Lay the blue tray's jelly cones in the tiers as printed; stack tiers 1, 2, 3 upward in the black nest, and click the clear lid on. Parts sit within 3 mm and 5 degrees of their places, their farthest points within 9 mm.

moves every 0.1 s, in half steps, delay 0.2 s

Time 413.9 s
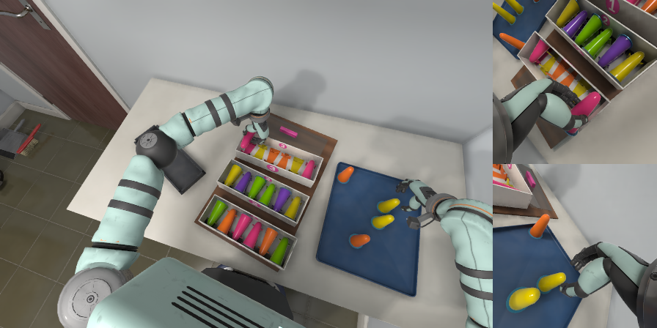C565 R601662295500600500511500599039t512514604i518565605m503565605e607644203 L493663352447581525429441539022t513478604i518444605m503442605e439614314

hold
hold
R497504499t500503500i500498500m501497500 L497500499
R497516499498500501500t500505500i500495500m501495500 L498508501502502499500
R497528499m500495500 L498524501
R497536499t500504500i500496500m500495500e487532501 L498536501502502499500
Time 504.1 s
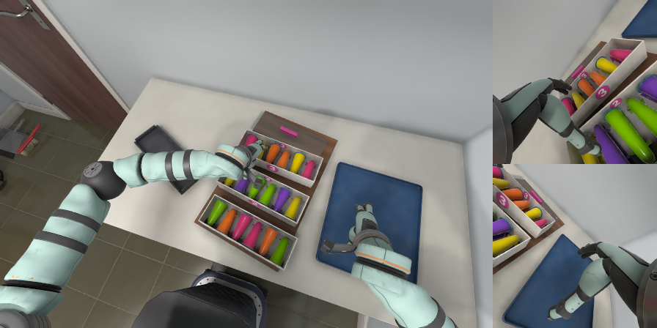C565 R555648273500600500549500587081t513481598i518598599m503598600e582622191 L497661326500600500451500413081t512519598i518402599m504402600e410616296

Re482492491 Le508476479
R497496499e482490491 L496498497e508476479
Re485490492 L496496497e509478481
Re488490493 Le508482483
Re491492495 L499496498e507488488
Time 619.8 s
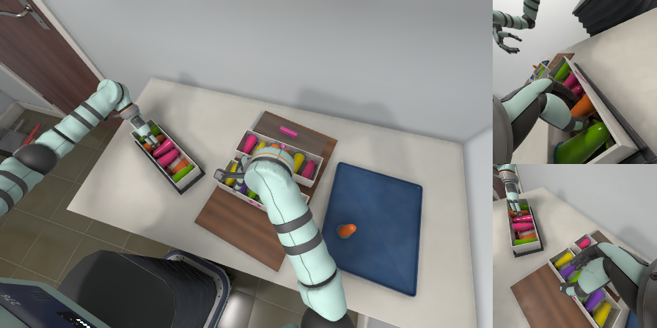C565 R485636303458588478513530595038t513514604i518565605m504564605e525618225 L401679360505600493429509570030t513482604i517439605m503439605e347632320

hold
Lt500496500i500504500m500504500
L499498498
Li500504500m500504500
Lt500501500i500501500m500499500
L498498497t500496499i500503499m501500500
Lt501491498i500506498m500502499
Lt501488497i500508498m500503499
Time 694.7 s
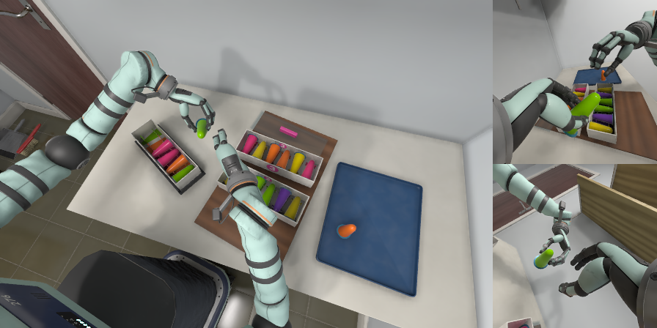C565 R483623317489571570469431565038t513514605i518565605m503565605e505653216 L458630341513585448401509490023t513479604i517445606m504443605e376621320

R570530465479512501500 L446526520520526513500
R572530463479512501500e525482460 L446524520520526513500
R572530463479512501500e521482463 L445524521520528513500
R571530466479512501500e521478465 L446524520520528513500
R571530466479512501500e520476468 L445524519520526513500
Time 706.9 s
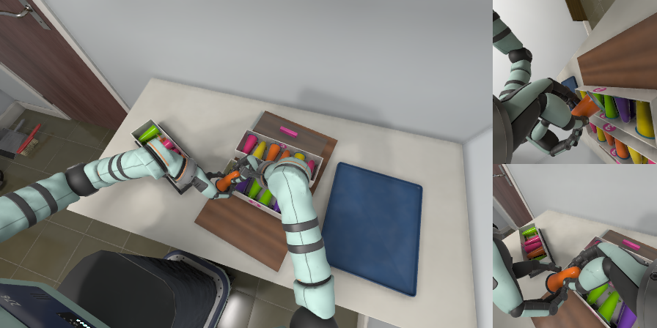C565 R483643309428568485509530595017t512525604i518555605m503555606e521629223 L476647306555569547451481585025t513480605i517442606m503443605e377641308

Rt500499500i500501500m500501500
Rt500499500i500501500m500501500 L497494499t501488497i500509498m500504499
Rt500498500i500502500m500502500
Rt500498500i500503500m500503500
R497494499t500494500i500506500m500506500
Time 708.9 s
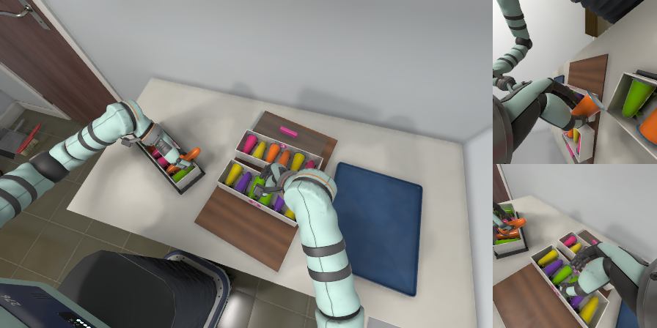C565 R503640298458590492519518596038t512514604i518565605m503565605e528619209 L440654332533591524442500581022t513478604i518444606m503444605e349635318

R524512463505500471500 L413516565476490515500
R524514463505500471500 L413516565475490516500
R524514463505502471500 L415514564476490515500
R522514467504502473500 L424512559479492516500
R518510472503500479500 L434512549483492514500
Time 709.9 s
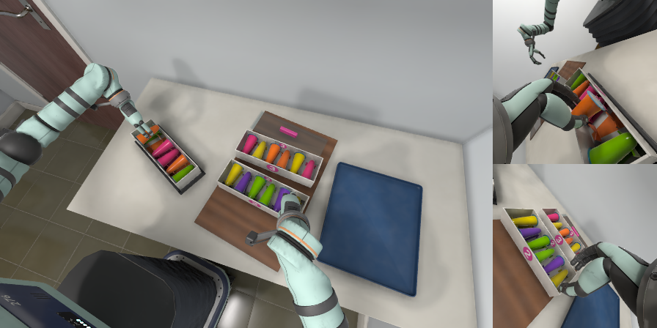C565 R515647283499600500525500597038t512514604i518565605m503565605e528619190 L402662360510599490429514569022t513478604i518444606m503444605e342623324

L499498498500498500500
hold
L499496498500500500500
hold
hold
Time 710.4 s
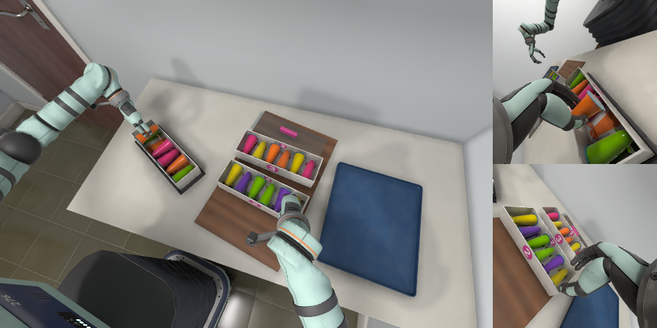C565 R515647283500600500525500597038t512514604i518565605m503565605e529619191 L402663361509599490429514569022t513478604i518444606m503444605e342623324

hold
hold
hold
L500496496
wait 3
L499504498498500501500
L499514498
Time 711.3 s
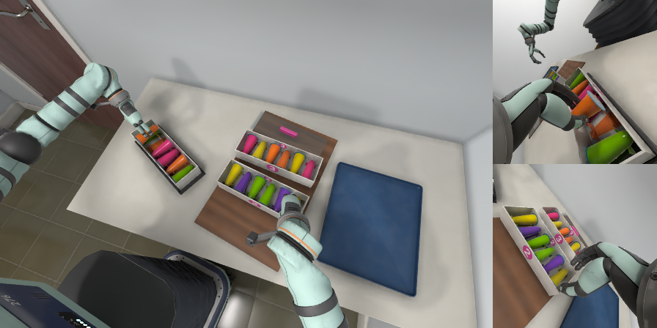C565 R515647283500600500525500597038t512514604i518565605m503565605e529619191 L402663360509599490429513569022t513478604i518444606m503444605e342623324

L501532497498500504500
L501546497
L499548498499502503500
L499544498
L501530497500500500500
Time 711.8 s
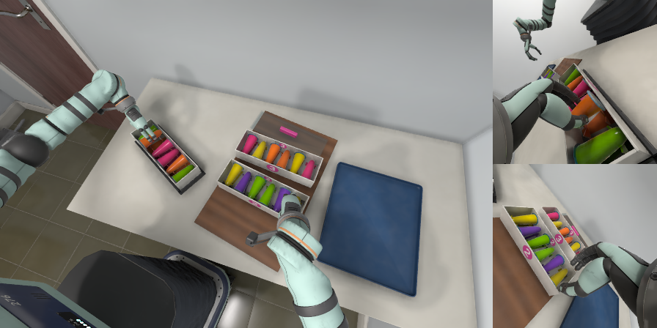C565 R515647283500600500525500597038t512514604i518565605m503565605e529619191 L402673360507599488429513569022t513478604i518444606m503444605e346626323

L499516498
L499506498
L498502497
hold
hold
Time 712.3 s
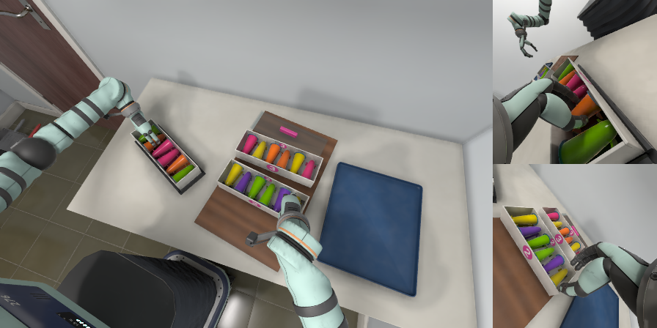C565 R515647283500600500525500597038t512514604i518565605m503565605e529619191 L402678360507599488429513569022t513479604i518444606m503445605e349628322

hold
Lt499508500i500496500m500497500
Li500497500
Lt499509500m500497499
Lt499506500i500497500m500496500
L499496498t500501500i500498500m500498500
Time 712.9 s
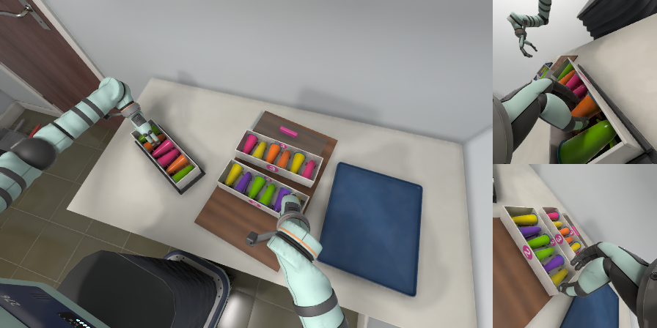C565 R515647283500600500525500597038t512514604i518565605m503565605e529619191 L402678360507599488429513569030t512485604i518442605m503443605e349628322

Lt500497500i500499500
Lt501494500m500500501
Lt500496500
Lt500499500
hold
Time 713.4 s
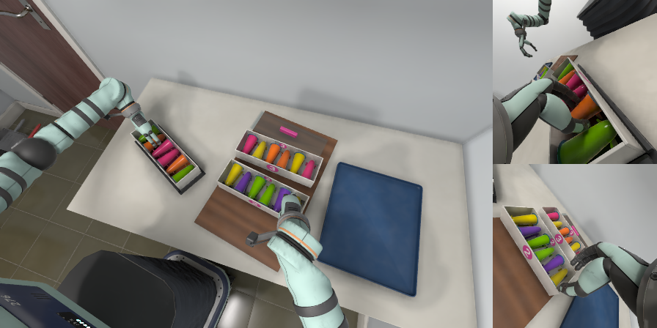C565 R515647283500600500525500597038t512514604i518565605m503565605e529619191 L402678360507599488429513569032t512484604i518440605m503440605e349628322

hold
L498494497
L499490498
L497478499
L496464500
L496446500
L497434502
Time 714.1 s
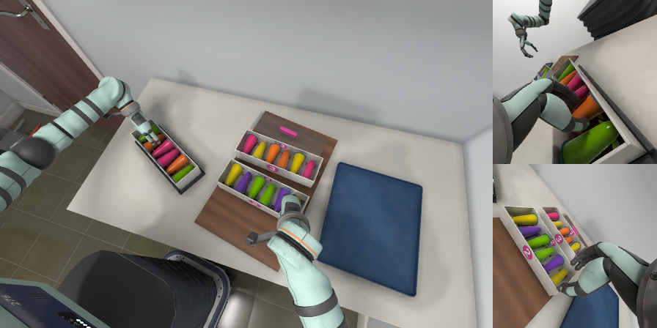C565 R515647283500600500525500597038t512514604i518565605m503565605e529619191 L402675361507599488429513569031t512484604i518440605m503440605e347626323

L497440499
L497456499
L499472498
L499486498
hold
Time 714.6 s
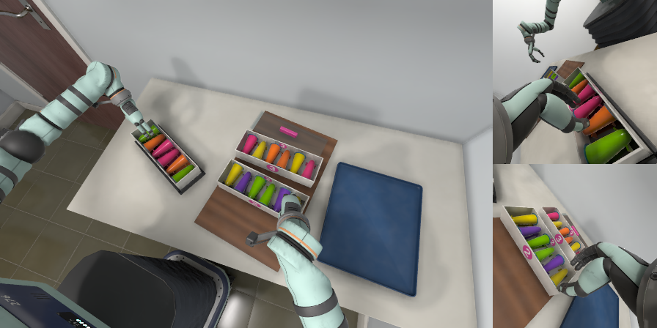C565 R515647283500600500525500597038t512514604i518565605m503565605e529619191 L402661361507599488429513569031t512484604i518440605m503440605e344621325

hold
hold
Re506478498
Re512452497
Re513438499
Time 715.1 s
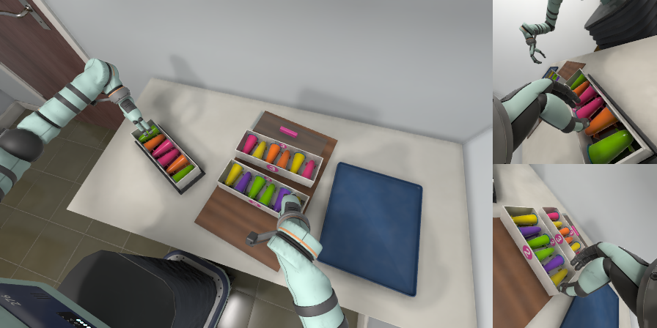C565 R515647283500600499525500597038t512514604i518565605m503565605e529617190 L402661361507599488429513569031t512484604i518440605m503440605e344621325

Re509452499
hold
hold
hold
hold
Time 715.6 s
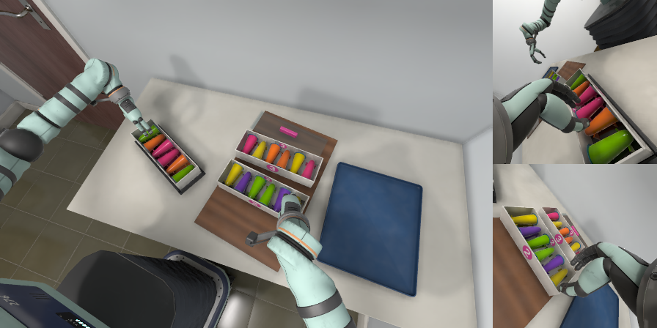C565 R515647283500600500525500597038t512514604i518565605m503565605e531607189 L402661361507599488429513569031t512484604i518440605m503440605e344621325

hold
Le497484507
L498496497e492474510
Le494472509
hold
hold
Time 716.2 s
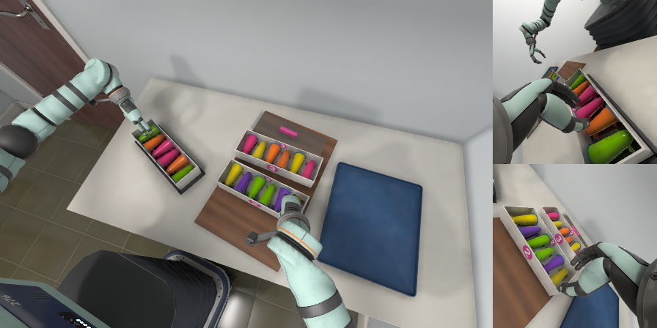C565 R515647283500600500525500597038t512514604i518565605m503565605e531607189 L402661361507599488429513569031t512484604i518440605m503440605e342616326

hold
Lt500502500i500497500m500499500
Lt500513501i500485499m500491500
Lt500530497i500467494m500477498
Lt500539490i500460489m500463493
Lt500533486i500465486m500460487
Lt500521487m500473489
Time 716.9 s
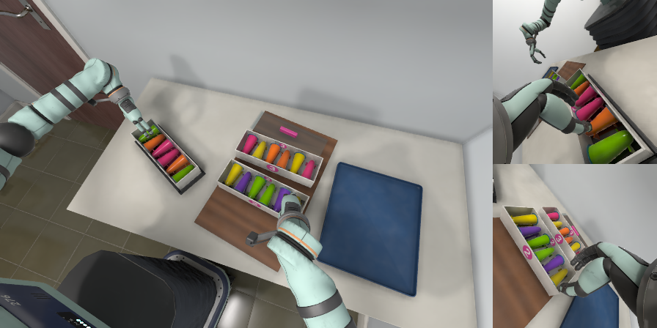C565 R515647283500600500525500597038t512514604i518565605m503565605e531607189 L402661361507599488429513569068t512503605i518418603m503426605e342616326

Lt501510491i500490493
Lm500493495
hold
Rt500498500i500502500
Rt500488501i500514499m500508500
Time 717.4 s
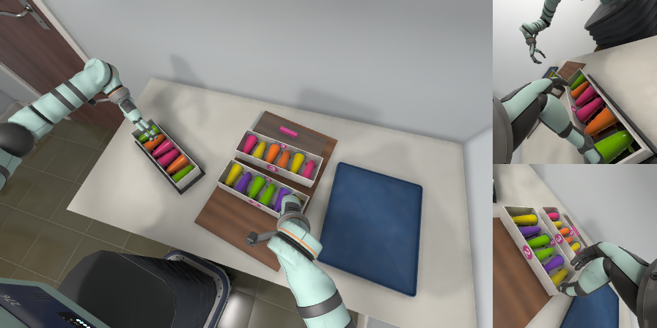C565 R515647283500600500525500597038t512514604i518565605m503565605e531607189 L402661361507599488429513569081t513531590i518390590m503391592e342616326

Rt500471497i500530494m500522498
Rt499463490i500536489m500536491
Rt499466485i500532486m501534489
Rt500479486i500519489
Rt501490491m500513492
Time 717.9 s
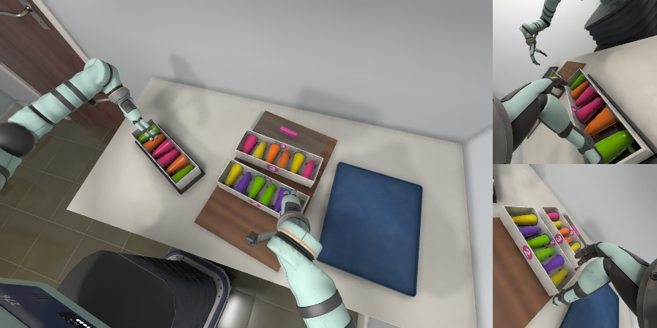C565 R515647283500600500525500597081t512484601i518597598m503592601e531607189 L402661361507599488429513569081t513531589i518390590m503389591e342616326

Rm500507495
hold
Rt500505505i500493505m500493506 L501498497500498500500t500495505i499507505m500506505
R500498500t500510508i500488509m500488509 L506498494500494500500t500490508i499512509m500511509
R501500502500502500500t500507507i500499501m500499500 L517498489500488500500t500493507i500502501m500501500e493498500
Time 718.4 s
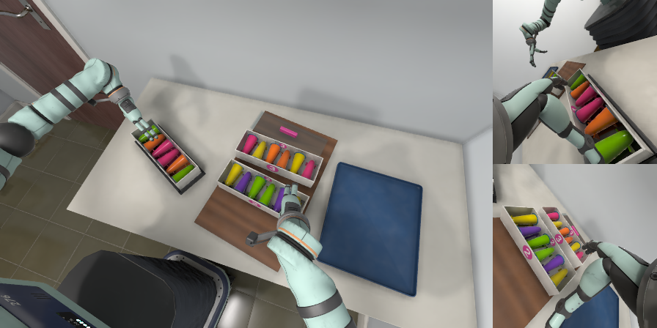C565 R515647283500600500525500597081t513469589i518610590m503610591e531607189 L402661361507599488429513569081t513531589i518390590m503389591e342616326

R502504503500504500500t500504502i500498501m500501499 L529498482501480502500t500497502i500502501m500500499e487500499
R503508505502504499500t500498498i500497502m500496502 L540498477501472502500t500502499i500504503m500504503
R502508506502506499500t500499499m500496504 L547498472501468502500t500501499i500504503m500504504
R502508506500506500500t500501500m500495503 L550500470499464503500t500498501i500504503m500505504
R504508507500506500500t500503502i500497502m500497502 L553500471499464503500t500497502i500503502m500504502
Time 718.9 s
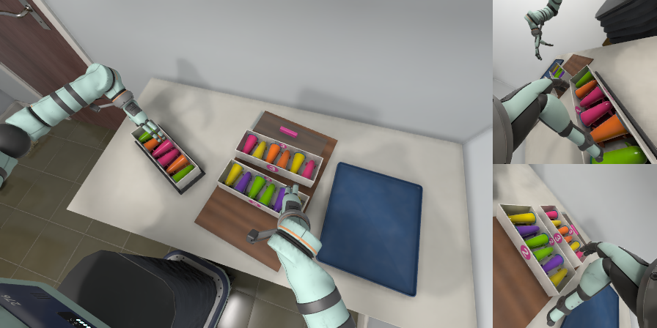C565 R516649285500600500528500596081t513476595i518602596m503603597e531610191 L410661357507599490417511555081t513524596i518398596m503396597e338617325

R504510507500506500500t500503502 L554500470501464502500t500496502
R505510508500504500500m500499501 L554500470501464502500t500497502
R505508508502504499500t500502501 L552500469501464502500t500498500i500503501
R503508508502506499500i500497501m500498500 L552500469501462502500t500501500i501500500
R503510508500506500500t500499500i500500501m500500501 L552500469501462502500t500499500i500501500
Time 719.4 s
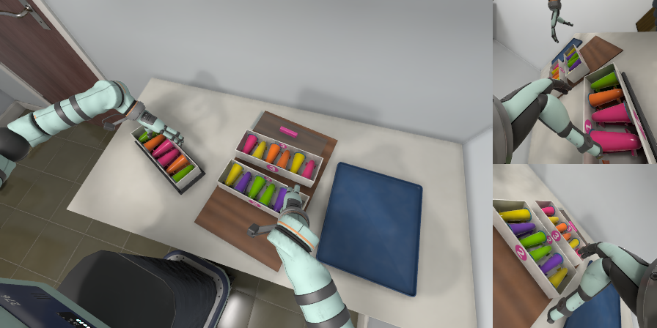C565 R518653287500600500533500595081t513479598i518598599m503599600e530613194 L425662350506600492403508524081t513520598i518402599m503401600e337618325

R503510508500506500500t500501500m500499500 L553500471501464502500t500496502i500503501m500502501
R504510507500506500500t500505502i500497501m500498501 L553500471501464502500t500499500i500499500m500499500
R504508507500504500500t500501500i500500499m500500499 L553500471501464502500m500500501
R504508507502504499500t500499500i500501499m500501500 L553500471501464502500m500499500
R503508508502506499500 L553500471501464502500
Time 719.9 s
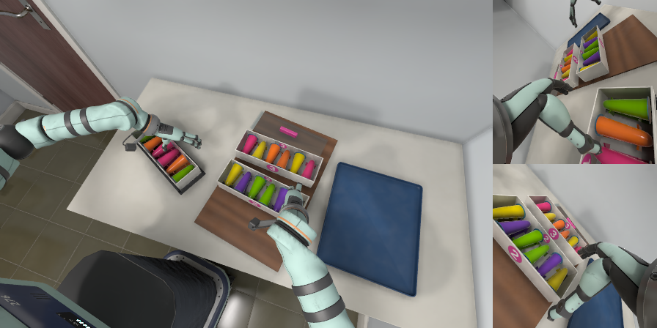C565 R519656290500600500538500593081t513482599i518596600m503597600e530616196 L440663342506600496401505489081t513518599i518403600m503401600e344617326

R503510508500506500500 L552500469499462503500t500501500
R503510508500506500500 L553500471499462503500
R503508508500506500500 L553500471501464502500
R503508508500506500500 L553498471501464502500
R503508508502504499500 L552500469502462503500
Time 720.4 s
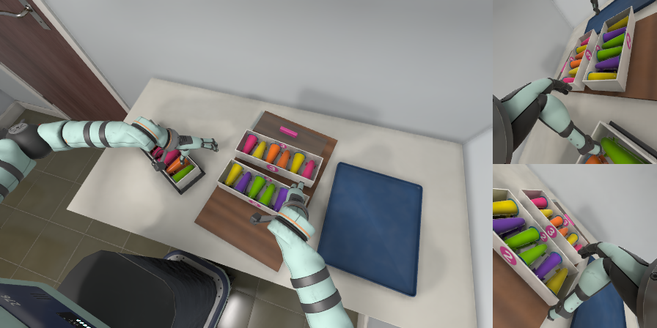C565 R521660292500600500543500590081t513481598i518598599m503599600e529619199 L455664334504600497411503455081t513519598i518402599m503401600e359619325

R504508507502504499500 L552500469502462503500
R504508507500506500500 L553500471501464502500
R503508508500506500500 L551500472501464502500
R501508509499506498500 L547500472501466502500
R502506506 L543498475501470502500
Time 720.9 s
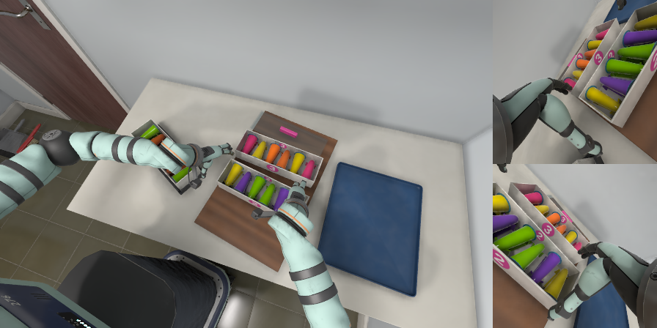C565 R522663295500600500547500588081t513481598i518598599m503599600e528622201 L470665326502600499431501427081t513519598i518402599m503401600e381620319

R500504504502502499500 L532498479501476502500
R499502503 L520498487501484502500
R498498501500502500500 L507498493500492500500
L501496497
hold
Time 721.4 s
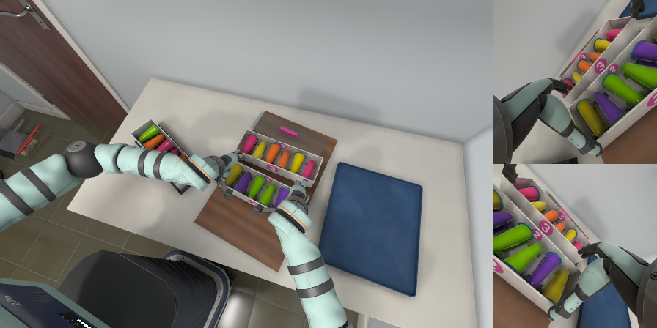C565 R523665296500600500550500587081t513480598i518598599m503599600e527624203 L480665321499600500449500414081t513519598i518402599m503401600e393620312

hold
hold
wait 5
R497502499 L497502499
R497508499 L497508499
R497518499 L497518499
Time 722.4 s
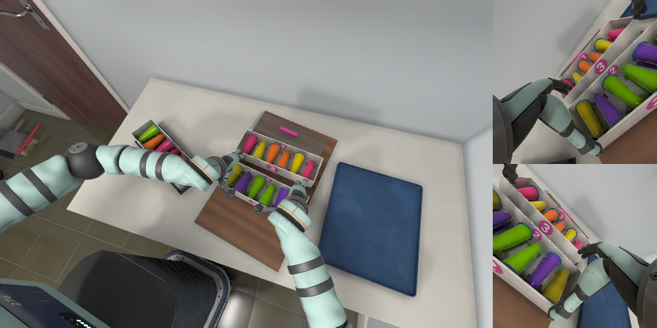C565 R523665296500600500550500587081t513480598i518598599m503599600e527624203 L480665322500600500450500414081t513519598i518402599m503401600e393620312

R497526502 L497526499
R497530502 L497530499
R497528499 L497528499e504506495
R499520498 L497520499
R499512498 L497510499
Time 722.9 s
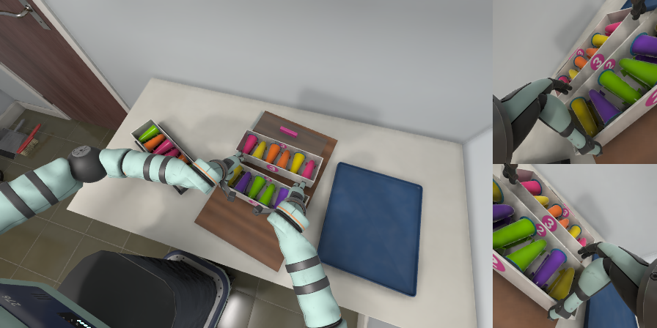C565 R523672297500600500550500587081t513480598i518598599m503599600e526628203 L480673322500600500450500414081t513519598i518402599m503401600e393623310

L496504498
hold
R497498499
hold
R497496499
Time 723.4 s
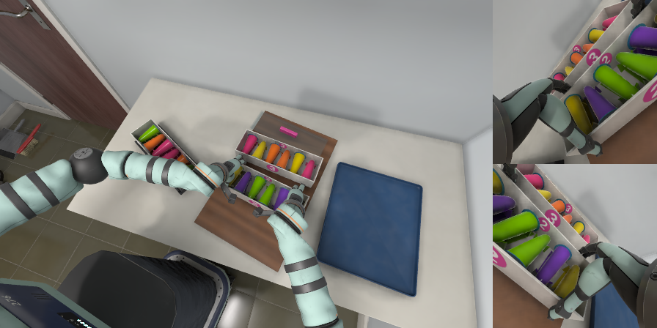C565 R523675297500600500550500587081t513480598i518598599m503599600e525629203 L480675322500600500450500414081t513519598i518402599m503401600e393623310

hold
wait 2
L498496501
R498496501 L499496503
hold
hold
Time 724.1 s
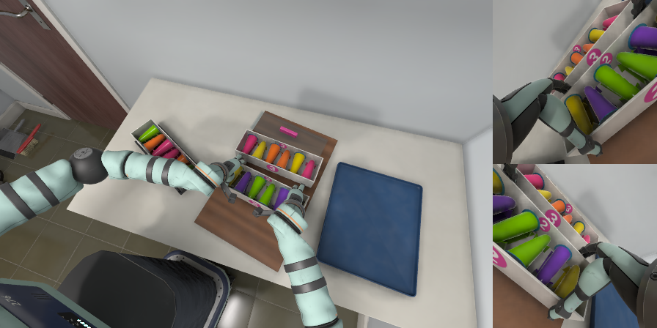C565 R523675297500600500550500587081t513480598i518598599m503599600e525629203 L480675322500600500450500414081t513519598i518402599m503401600e393623310

hold
Lt493501500i500511505m500515505
Lt494492504i500515506m500516505
Lt496485506i500514505m500515504
Lt501480506i500505503m500503502
Lt502476506i500512503m501511501
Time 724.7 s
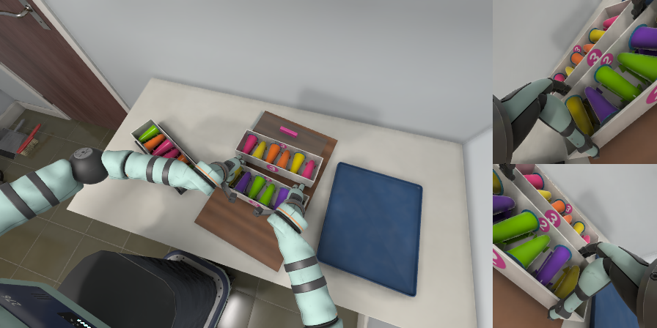C565 R524675297500600500550500587081t513480598i518598599m503599600e525629203 L480675322500600500450500413081t508519599i518410603m503412604e393623310

Li500518504m501513501
Lt501481505i499521504
Lm500514501
Li499518504
Li499516503
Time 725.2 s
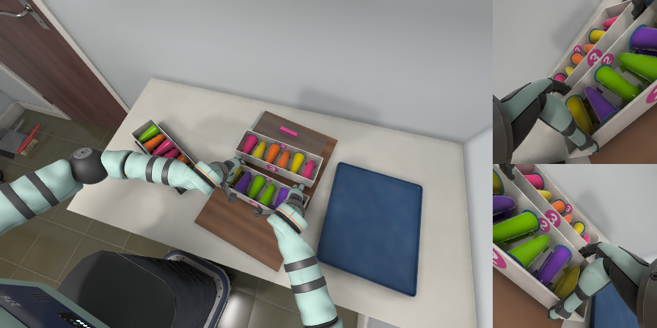C565 R523675297500600500550500587081t513480598i518598599m503599600e525629203 L480675322500600500450500414081t509517600i518411603m504411605e393623310

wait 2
Rt493499500i500488506m500485505
Rt494508504i500486506
Rt497515506i500486505m500486504
Rt501521505i500494502m500494501
Rt502524505i500485503m500488501
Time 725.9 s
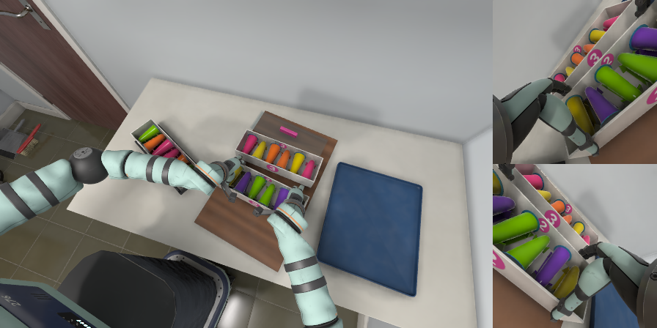C565 R524675297500600500550500586081t508481599i518590603m503589604e525629203 L480675322500600500450500414081t509517600i518411603m504412605e394623310

Ri500480503m500487501
Rt501518504i500477504m500484501
hold
Rt500517504i499482504
Ri499483504
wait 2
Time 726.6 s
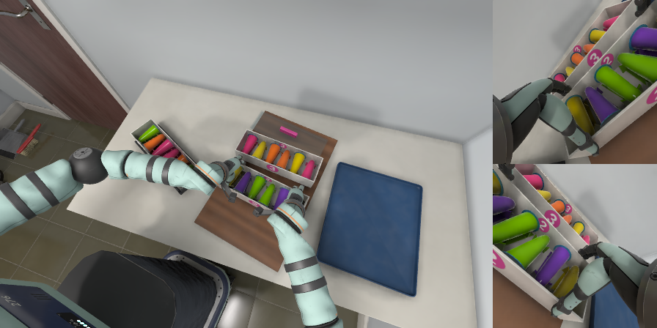C565 R524675297500600500550500587081t509484601i518590603m504589604e525629203 L480675322500600500450499414081t509517600i518411603m504412605e394623310

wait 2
R497498499
L497498499
R497496499 L497496499
R497494499 L499494498
R497492499 L499492498
R497490499 L496490498
R497488499 L496490498
R496488498 L496490498
hold
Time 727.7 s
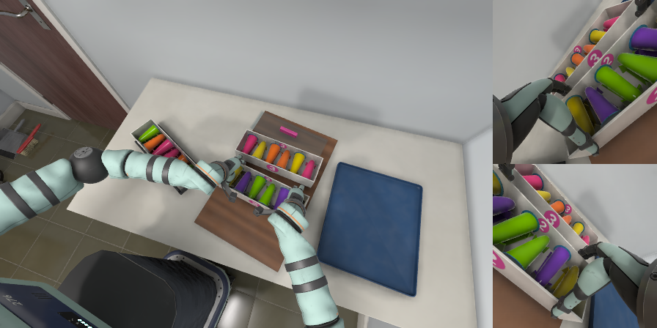C565 R524674297500600500550500587081t509484601i518590603m504589604e526629203 L480674322500600500450500414081t509517600i518411603m504412605e393623310

R497492499 L499492498
L499492498
hold
hold
R496492498 L496494498
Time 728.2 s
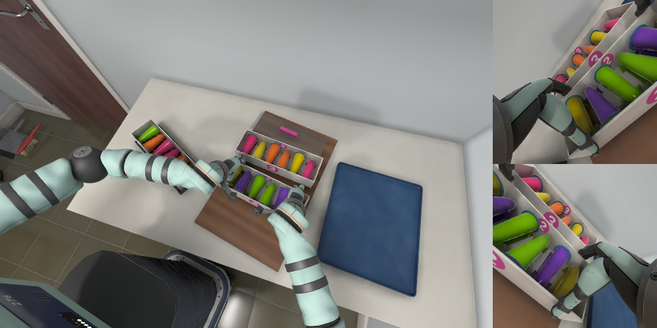C565 R524673297500600500550500587081t509484601i518590603m504589604e526628203 L480673322500600500450500414081t509517600i518411603m503412605e393623311

R496490498 L496492498
R497486499 L497486499
R497478499 L497478499
R497470499 L497468499
R494460499 L494460499
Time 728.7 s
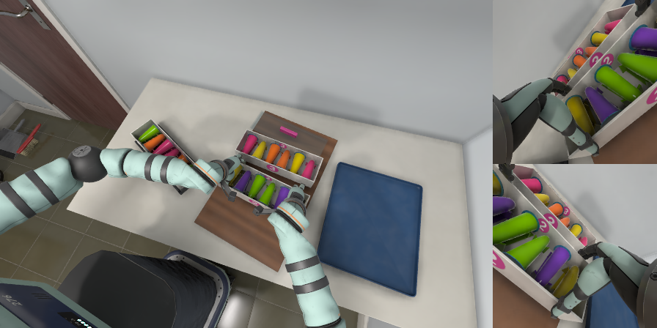C565 R524671297500600500550500587081t509484601i518590603m504589604e526627203 L480671322500600500450500414081t509517600i518411603m504412605e393622311

R489454502 L491454501
R485452503 L486452504
R475452506500502500500 L479452509500502500500
R469454511500504500500 L471456514
R458462515500504500500 L461462518500504500500
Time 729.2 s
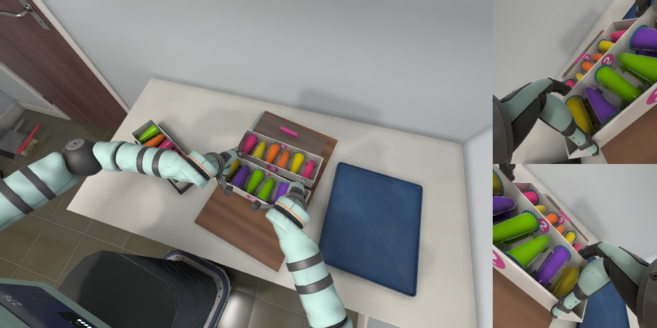C565 R521660298500600500551500586081t509484601i518590603m504589604e528622205 L478660324500600500449500414081t508517600i518411603m504412605e391618315

R449470516499504498500 L453470523500504500500e456486528
R439476520500506500500 L445478528500506500500
R433484522500506500500 L438484530500506500500
R428488525500506500500 L433488533500506500500
R426490526500506500500 L432492534500506500500
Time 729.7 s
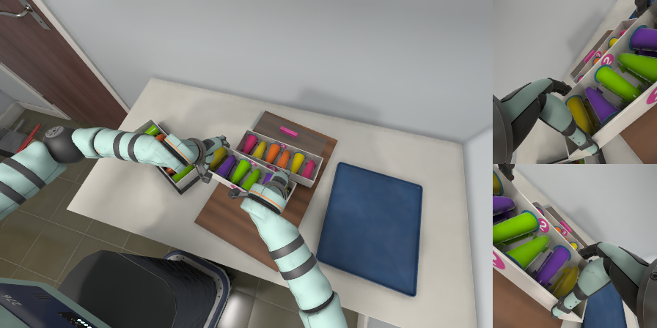C565 R507654303500600500555500584081t509484601i518590603m504589604e526623217 L465654331500600500445500416081t509517600i518411603m504412605e377615322

R424492525500506500500 L432494534500506500500
R424492525500508500500 L432494534500506500500
R425492527500508500500 L432492534500506500500
R426492526500506500500 L433492536500506500500
R425492524500506500500 L433494533501508502500
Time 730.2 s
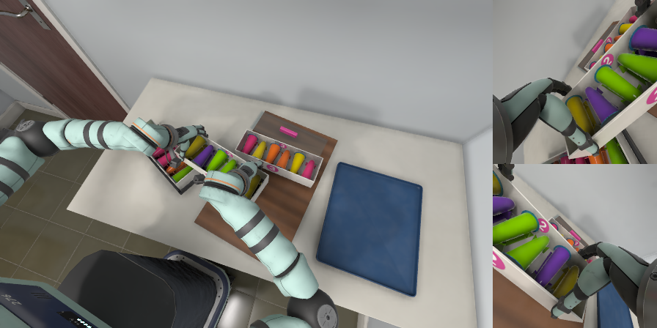C565 R487653311500600500560500580081t509484601i518590603m504589604e518625234 L447653341500600500440500420081t509517600i518411603m503412605e358615327

R425494524500506500500 L433492533501506502500
R425494524500508500500 L433494533500506500500
R425492524500508500500 L435494535500506500500
R426492526500506500500 L435492535500506500500
R426492526500506500500 L433492533500506500500
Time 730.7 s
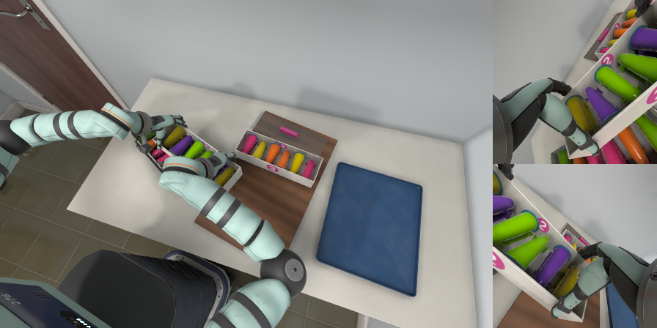C565 R467652318500600500565500576081t509484601i518590603m504589604e506625251 L429652351500600500435500424081t509517600i518411603m503412605e339614326

R425492524500506500500 L435494532500506500500
R427492523501506502500 L435492532500506500500
R431494523501506502500 L440492532500506500500
R435496521501506502500e436496534 L445494528501506502500
R443496518501506502500 L451496524501506502500
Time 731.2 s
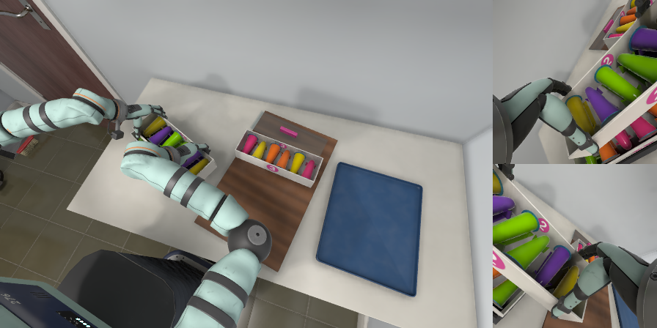C565 R447652326500600500569500572081t509484601i518590603m504589604e489622265 L410652361500600500430500428081t509517600i518411603m503412605e323610323

R452496514502504499500e454484525 L458498520500504500500
R462498510502504499500e466472522 L466500514500502500500
R472500508e476468518 L476500511500502500500
R482500505e484476513 L484500505
R490500499e491484508 L491502501501502502500
